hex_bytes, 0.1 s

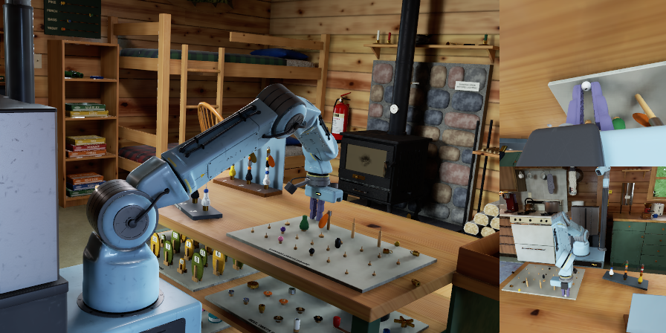R 208 408 1436, 0 100 -1, 68 0 -73, 12. Base. Camera 432, 1 19 98, 100 -6 0

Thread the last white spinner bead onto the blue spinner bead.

7EB7E378080080081ADEC800800800
